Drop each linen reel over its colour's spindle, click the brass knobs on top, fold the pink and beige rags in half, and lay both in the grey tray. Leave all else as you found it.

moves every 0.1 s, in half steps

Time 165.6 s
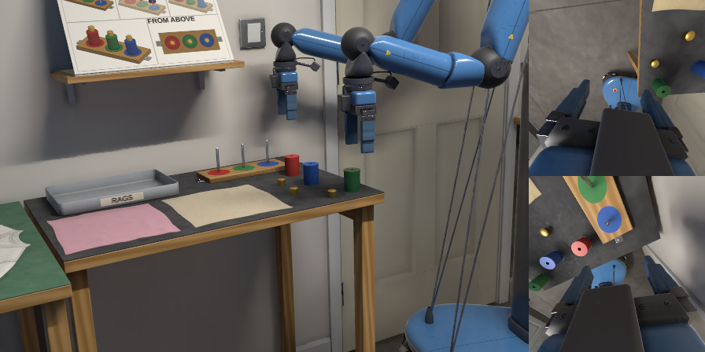C515 R513581726500600500478500598094e591535735 L551582616500600500478500598094e628541630

R500500500500500500470
R504500491501504502500 L504498495
R513498477503510505500 L512496489
R522498461504516511500 L521496480499500503500
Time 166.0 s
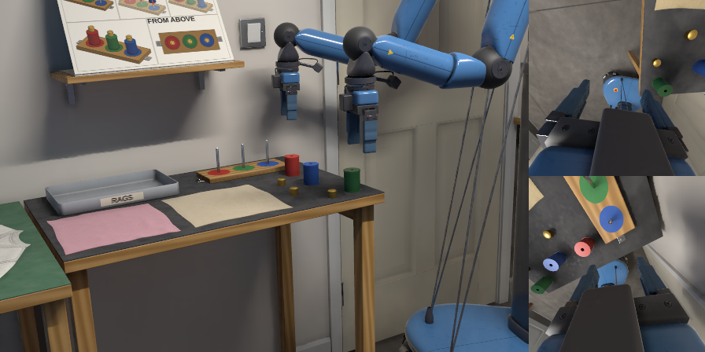C515 R514581724498600501482499598071e593536734 L552582615500600500478500598094e629541630

R529498445506524515500 L528494471498500505500
R533498436506528515500 L534492466498500505500
R534498433507528517500 L535492465
R534500433507528517500 L533492464499500503500
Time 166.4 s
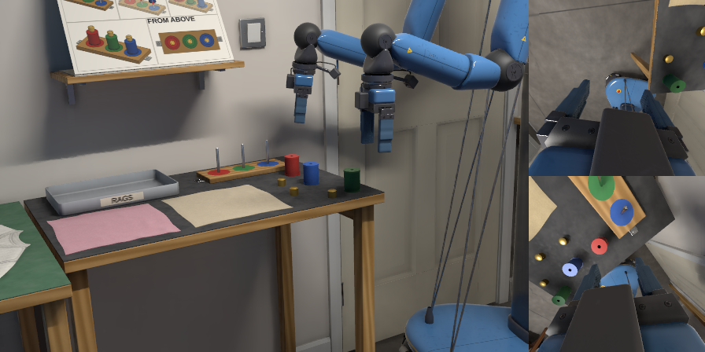C515 R522580708485599509505492600064e602540730 L560580607496600499478500598094e635543629

R533500436507528517500 L531492465498500505500
R533498436505528518500 L532492467
R534498433505528518500 L532492467499500503500
R535498435507528517500 L534492466498500505500
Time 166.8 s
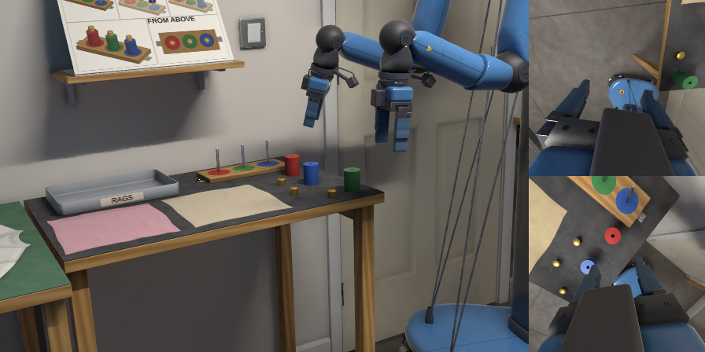C515 R529580694475595518528489595064e609541726 L567579599493600499478500598094e641544629

R535498435507530517500 L534492463
R535498435507530517500 L533492464499500503500
R535498435507528517500 L531492465497500504500
R535498435507528517500 L533494464497500504500
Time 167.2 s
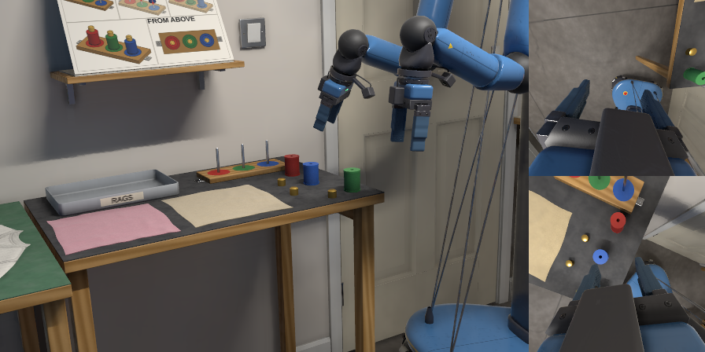C515 R537580679468590530550489586064e611540719 L574577591489599498478500598094e646545629

R535496435505528518500 L534494466499500503500
R538496436505528518500 L534492466500500504500
R538496436507530517500 L533490464498500505500
R537496434506530515500 L533492464497500504500
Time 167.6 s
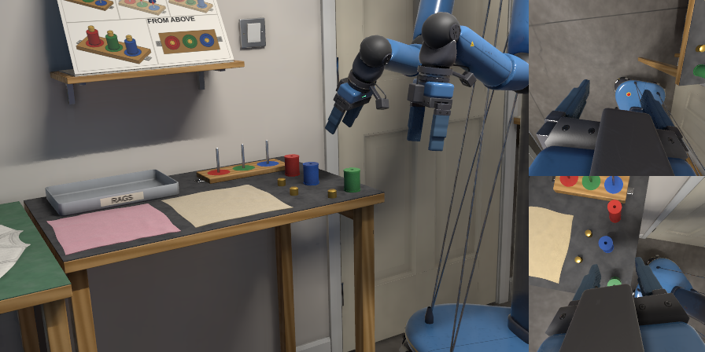C515 R544579666464584541567493574064e611537708 L581575584486599497479500598094e649545630

R537498434506528515500 L534492466497500504500
R533498443506524515500 L528494468499498503500
R529496452505520513500 L524494473499498503500
R520498466502516508500 L517496481
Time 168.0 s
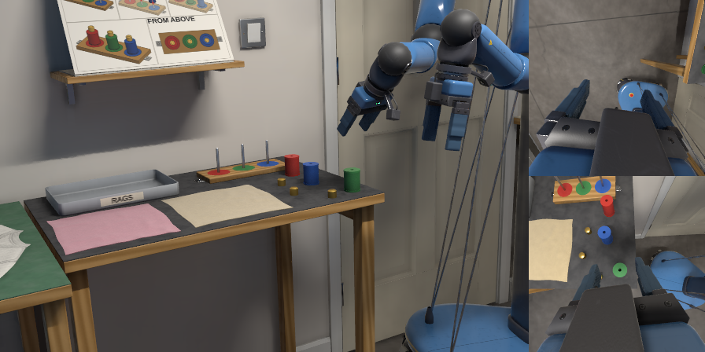C515 R552579654464578552580498559064e609530694 L587574577484599497478500598094e651545630

R514498479500510504500 L510496490
R506498490499504503500 L504498495
L502498499
R500500500500500500500
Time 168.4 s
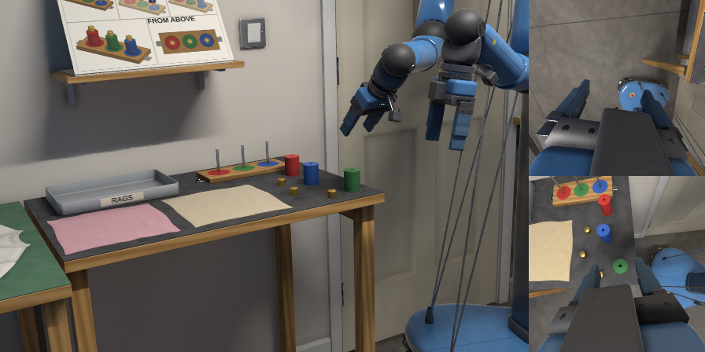C515 R553578651464577554583500555064e609527691 L589574575483599496478500598094e651545630

hold
hold
R500504500 L500506500
R500518500e500518500 L500518500e501518502
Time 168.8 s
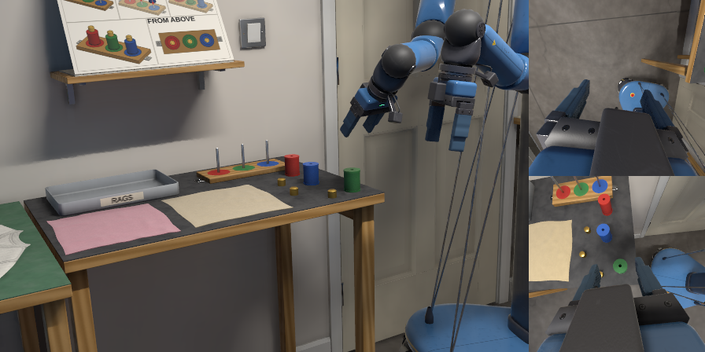C515 R553579650464576554583500555064e609527691 L589575575484599496478500598094e651545630

R500534500e500536500 L501534502e501536502
R500546500e500544500 L501544502e504544503
R500550500e499540498 L500550500e504542503
R500546500e499540498 L500548500e504540503
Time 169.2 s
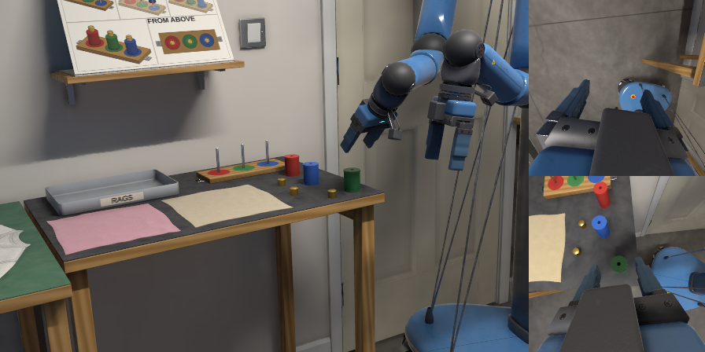C515 R553589651465576554583500555064e609536691 L589584575484599496478500598094e652554630

R500538500e500540500 L500538500e500540500
R500538500e500540500 L500536500e500540500
R500532500e500540500 L500532500e499540498
R500518500e501534502 L500520500e498534496
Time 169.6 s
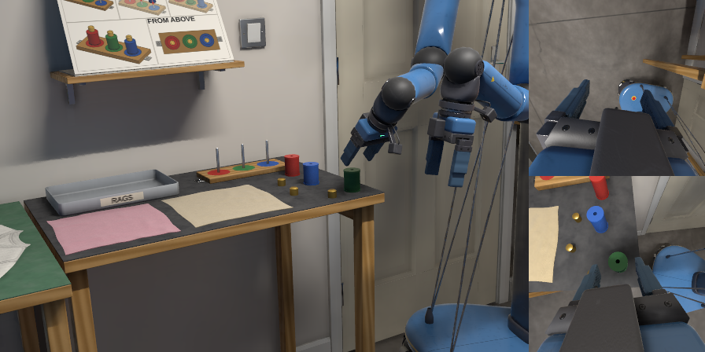C515 R553598650464577554583500555064e609544691 L589593575484599496478500598094e652563630

hold
hold
hold
hold
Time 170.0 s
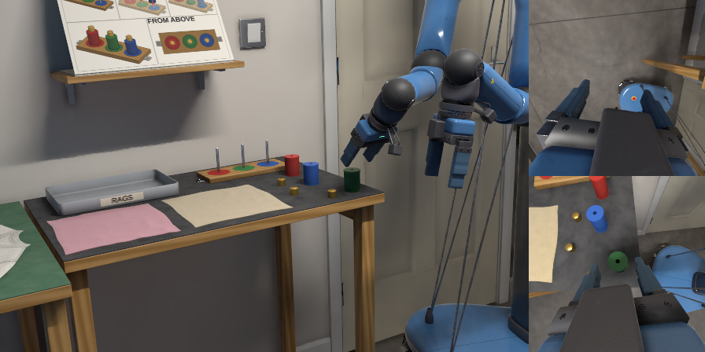C515 R553598650464577554583500555064e609546691 L589593575484599496478500598094e651565630

hold
R493520513
R486536524
R483538528
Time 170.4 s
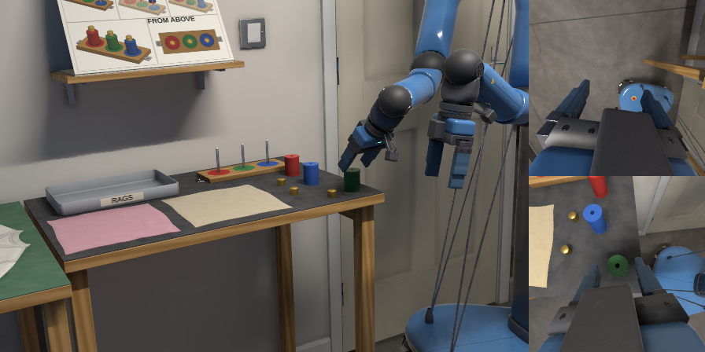C515 R551603654465576554583500555064e609547692 L589593575484599496478500598094e651565630

R486530524
R493518513
hold
R500500500
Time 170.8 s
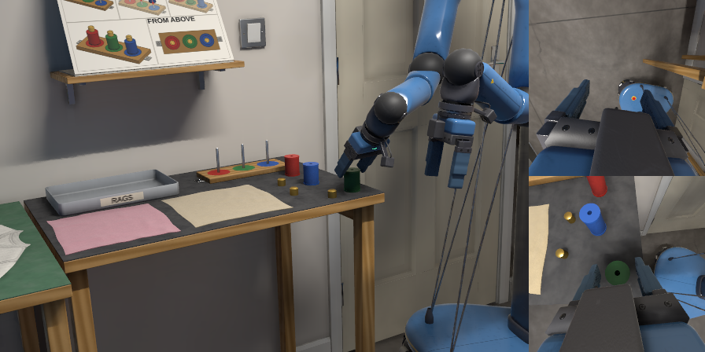C515 R550606656464577554583500555064e608548694 L589593575484599496478500598094e651565630

hold
R500500500500502500460
R500500500500502500460
R500498500500500500460
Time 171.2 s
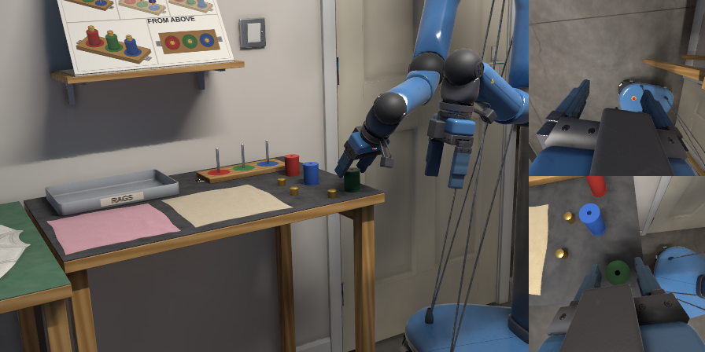C515 R550606656465576554584500555062e608548694 L589593575484599496478500598094e651565630

R500498500500500500460
R500500500500500500460
R500500500500500500490
R498494501500500500490
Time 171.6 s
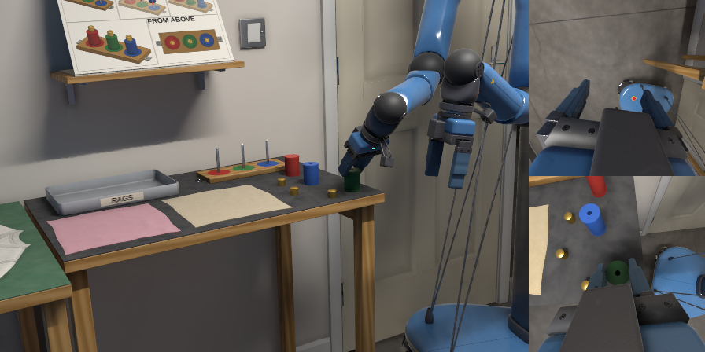C515 R550606656465576554584500555041e608548694 L589593575484599496478500598094e651565630

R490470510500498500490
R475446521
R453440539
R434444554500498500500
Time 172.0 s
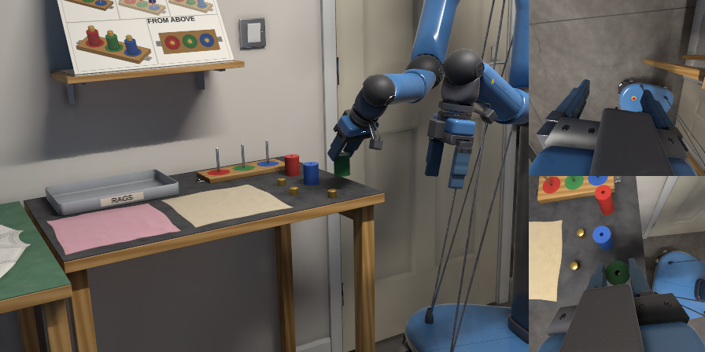C515 R542595662464577553583500556041e607550698 L589593575484599496478500598094e651565630

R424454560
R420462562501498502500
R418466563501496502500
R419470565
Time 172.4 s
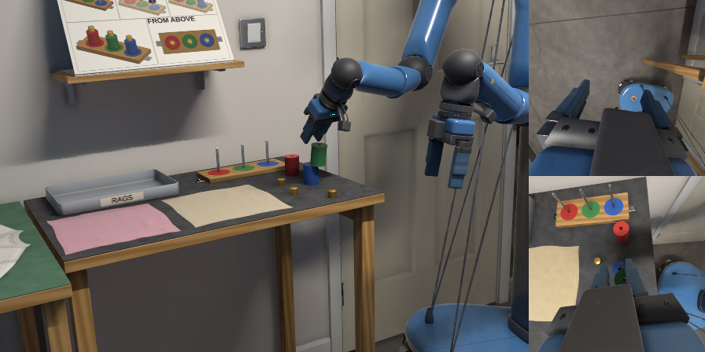C515 R524587676463577552582500558031e601551704 L589593575484599496478500598094e651565630

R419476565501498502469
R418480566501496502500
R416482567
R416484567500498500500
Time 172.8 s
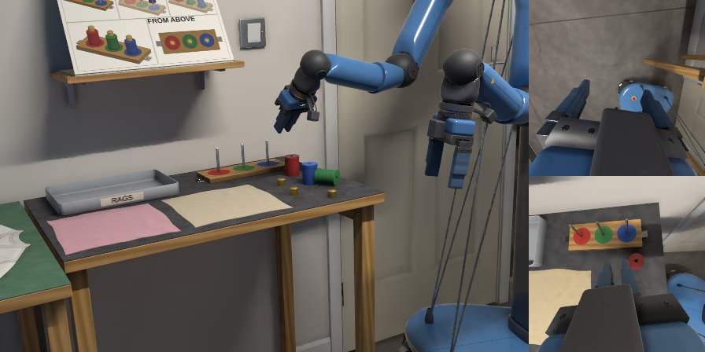C515 R505582691462577552581500559011e592549708 L589593575484599496478500598094e651565630

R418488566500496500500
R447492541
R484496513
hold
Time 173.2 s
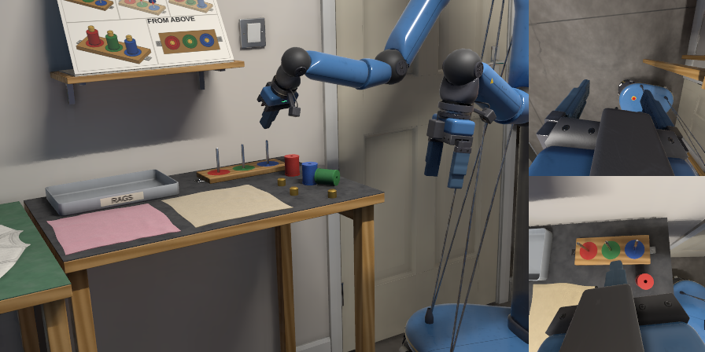C515 R496581699461577551580500560000e586546711 L589593575484599496478500598094e651565630

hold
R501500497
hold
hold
